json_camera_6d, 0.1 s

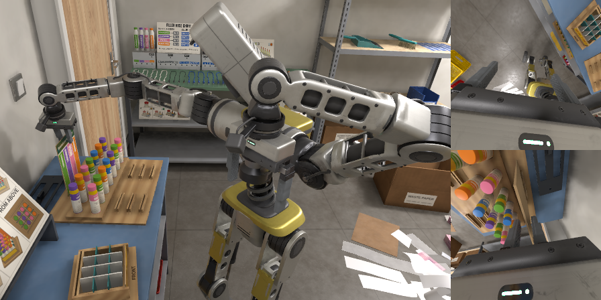R -610 -39 1288, -5 70 71, -100 -4 -4, 23. L 55 73 628, -6 87 50, -67 -40 62, 110. Base. Camera 865, 6 -87 -50
{"right": {"position": [-0.610, -0.039, 1.288], "rotation": [0.003, 0.710, -0.704, -0.999, -0.036, -0.039], "gripper": 0.023}, "left": {"position": [0.055, 0.073, 0.628], "rotation": [-0.737, 0.301, -0.606, -0.674, -0.400, 0.621], "gripper": 0.110}, "base": [0.000, 0.000, 0.000]}

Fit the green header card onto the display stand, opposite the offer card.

{"right": {"position": [-0.610, -0.040, 1.287], "rotation": [0.001, 0.710, -0.705, -0.998, -0.039, -0.042], "gripper": 0.023}, "left": {"position": [0.055, 0.073, 0.628], "rotation": [-0.737, 0.301, -0.606, -0.674, -0.400, 0.621], "gripper": 0.110}, "base": [0.000, 0.000, 0.000]}
